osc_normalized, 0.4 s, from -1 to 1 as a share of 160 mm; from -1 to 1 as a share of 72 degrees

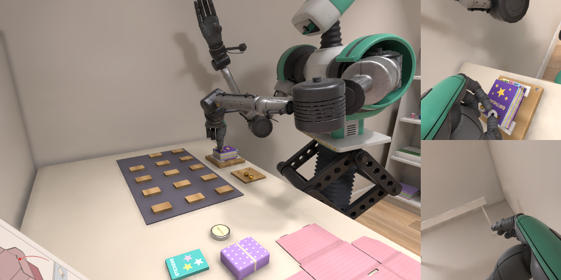R 450 -112 530, 27 88 39, 20 -45 87, 96, tips 15 -12 123, 21 106 124, 4 106 125, -13 107 122, -28 104 102. L 429 -15 58, -1 -3 -100, 24 97 -3, 3, tips 18 -33 106, 18 -58 108, 7 -44 64, -10 -42 58, -22 -41 53. Base. Camera 578 820 362, -13 -94 -31, -99 13 -1

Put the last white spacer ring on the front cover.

[0.000, 0.000, 0.000, 0.000, 0.000, 0.000, -1.00, 0.000, 0.000, 0.000, 0.000, 0.000, 0.000, 0.000, 0.000, 0.000, 0.000, 0.000, 0.000, 0.000, 0.000, 0.000, -0.002, 0.007, -0.052, 0.000, 0.000, 0.000, 1.00, 0.000, 0.000, 0.000, 0.000, 0.000, 0.000, 0.000, 0.000, 0.000, 0.000, 0.000, 0.000, 0.000, 0.000, 0.000, 0.000, 0.000, 0.000]
